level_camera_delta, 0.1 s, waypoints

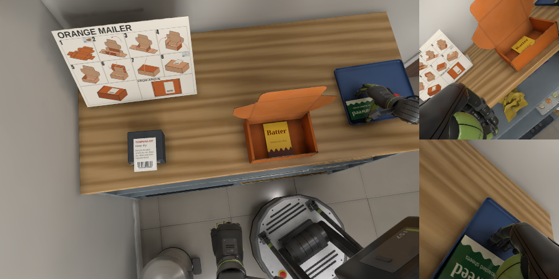R 589 1004 387, -1 100 -2, -18 1 98, 94, tips 14 -13 123, 21 94 126, 4 97 125, -12 97 121, -28 96 107. L 66 824 -68, 0 100 1, 3 1 -100, 0, tips 15 -43 124, 21 -54 125, 4 -50 125, -13 -51 121, -28 -53 110. Base. Camera 1026, 1 97 24, 100 -1 0

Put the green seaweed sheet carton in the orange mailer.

R500505500502499500455t502534505i500488500m500491500r500500500l500501499 L500500499500500500500t500497499i500502499m500501500r500500500l500500500 B500500500
